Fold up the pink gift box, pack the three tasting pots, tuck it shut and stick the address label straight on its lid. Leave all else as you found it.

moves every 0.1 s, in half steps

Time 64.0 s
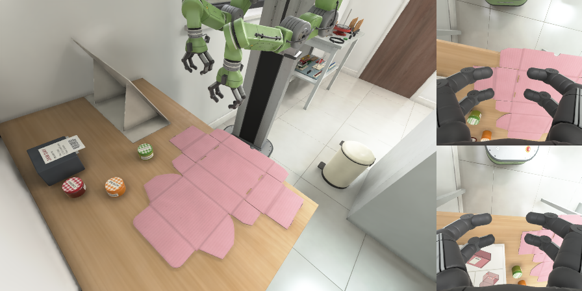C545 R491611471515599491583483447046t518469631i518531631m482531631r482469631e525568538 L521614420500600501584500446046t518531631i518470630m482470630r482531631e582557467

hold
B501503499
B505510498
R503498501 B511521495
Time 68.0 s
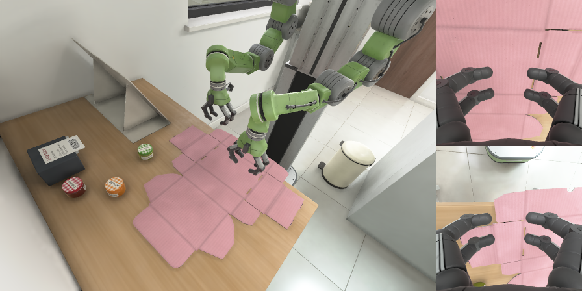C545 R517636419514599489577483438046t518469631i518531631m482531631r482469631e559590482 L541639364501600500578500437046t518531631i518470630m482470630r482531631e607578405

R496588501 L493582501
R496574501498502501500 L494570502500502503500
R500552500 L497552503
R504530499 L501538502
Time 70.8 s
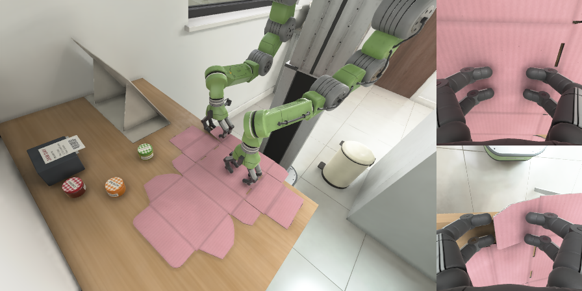C545 R518654418514598489576482438046t518469630i518530630m482530630r482469631e560597482 L540654364499600500577501436045t518530631i518469631m482469631r482530631e605583404

R511500488
Lr500505503
R497502497
Lm500495502
Li500495504
hold
R495504497 Lt500500502r500505503
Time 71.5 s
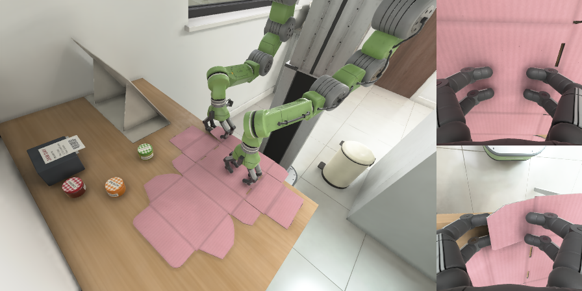C545 R520654417513598489576482438046t518469630i518530631m482530631r482469631e560597482 L540654364499600500577501436045t518531631i518469631m482469631r482530631e605583404

R493504495
R493504495 Li500494504r500506503
hold
hold
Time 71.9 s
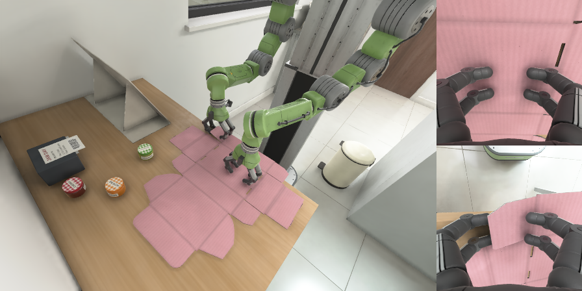C545 R519654416513598489576483438046t518469630i518530631m482530631r482469630e559597482 L539654364499600500577501436045t518531631i518470631m482469631r482530630e605583404

R502486493499500498500
R507468489497500497500
R511458485 Li500493503m500495501r500506502
R517460483
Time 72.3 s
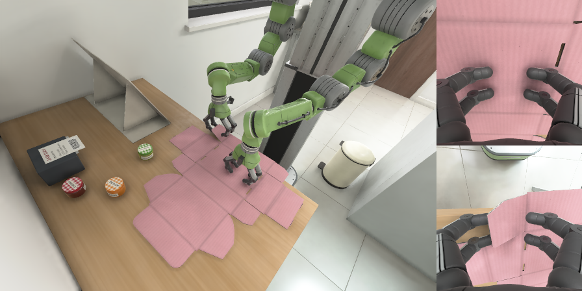C545 R520648415514598487576481438046t518469630i518530631m482530631r482469631e559595482 L539654364499600500577501436045t518531631i518470630m482469631r482530630e605583404

R520468477502500499500e499484493 Lr500507503e503512503
R523478475 Lr500507503
R526492475t500501500 Li500493504m500496502
R528502474r500501500
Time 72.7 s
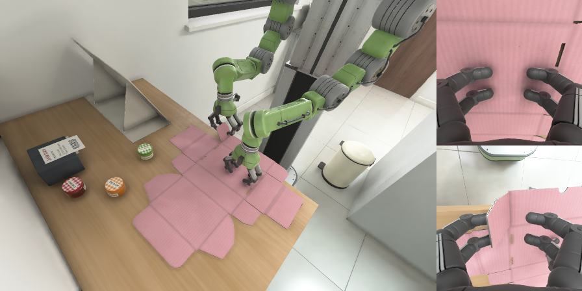C545 R525643411514598488576481438046t518468630i518530631m482530631r482468631e559593480 L539654364499600499577500436045t519531630i518469630m482468630r482531630e605583404

R535508467499500498500
R540512461497500497500 Li500492504
R537520463496500495500
R532528470498500494500 Lt499500503r500507504
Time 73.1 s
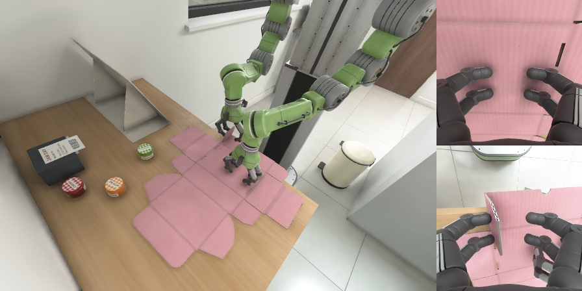C545 R533644405515598487576480438046t518469630i518530631m482530631r482469631e560595479 L539654364499600499577500436045t519531630i518469630m482468630r482531630e605583404

R525532476496500495500t500501501 Lm500497503
R517530483496500495500 Lr500508504
R510524487 Lt500501503i500492505
R505518490 Li500491505
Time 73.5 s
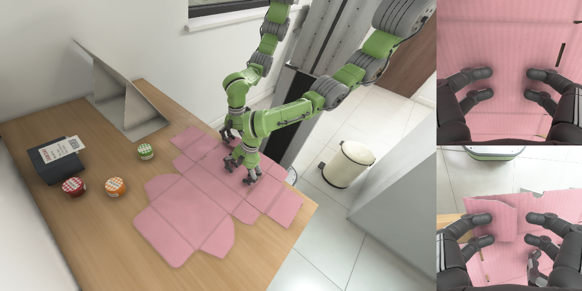C545 R538651400518597485575476438045t518470631i518530631m482530631r482469631e560597478 L539654364499600499577500436045t518531630i518470630m482469630r482531630e605583404

R503512495t500499500
hold
hold
Lm500497502
R496502498
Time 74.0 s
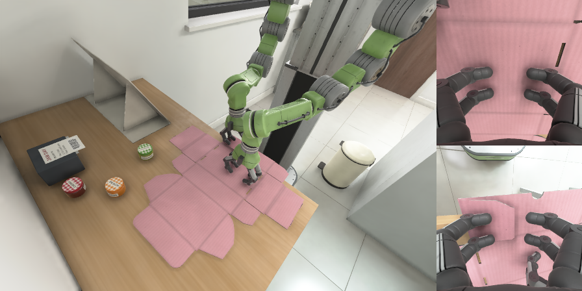C545 R539652400518597485575476439045t518469631i518530631m482530631r482469631e560597478 L539654364499600499577501436045t518531631i518470630m482469631r482531630e605583404

R491488502r500499500
R485468507 Li500490504
R476438515
R465420517 Lt501501502
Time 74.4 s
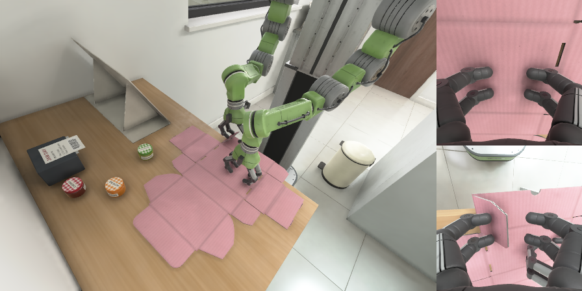C545 R536642402518597484575476439046t518469631i518530631m482530631r482469631e560595479 L539654364499600499577501436045t518531631i518470630m482469631r482531630e605583404

R440432501
R418460478503500500500
R403490457504500502500
R396510447504500505500r500501500 Lt500502503i500489505
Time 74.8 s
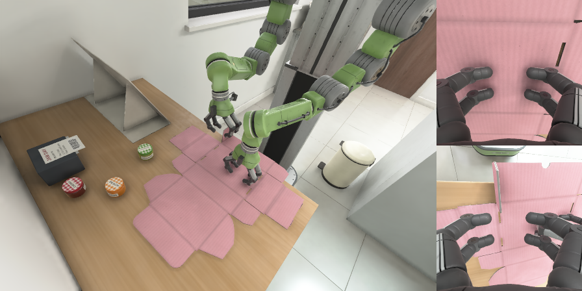C545 R521635399518597485575477438046t518469631i518530631m482530631r482469631e552590469 L539654364498600499577501436045t519531630i518469630m482469631r482531630e605583404

R397518444504500505500
R398520442
R398520442501500504500
R398522442502500506500
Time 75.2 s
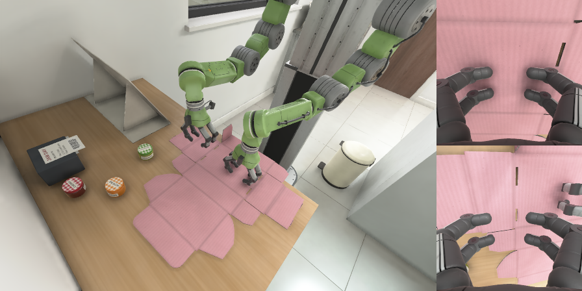C545 R497639386516598488576480438046t518469631i518530631m482530631r482469631e537585454 L539654364499600499577501436045t519531631i518469630m482469631r482531630e605583404

R402528444 Lt499502503r500507504
R410538448501502504500
R440554464
R473564481498500504500
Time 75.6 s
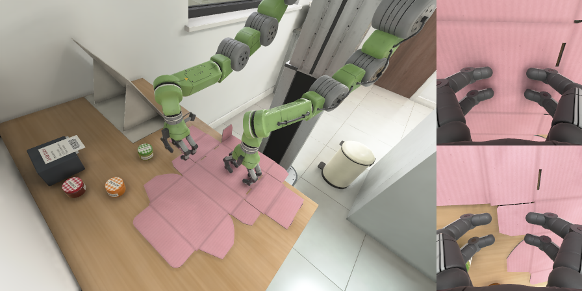C545 R482648377515598490576482437046t518469631i518530631m482530631r482469631e523575441 L539654364499600499577501436045t518531631i518469630m482469631r482531630e605583404

R493556492 Li500488505
R500536494
R505520493
R509512489
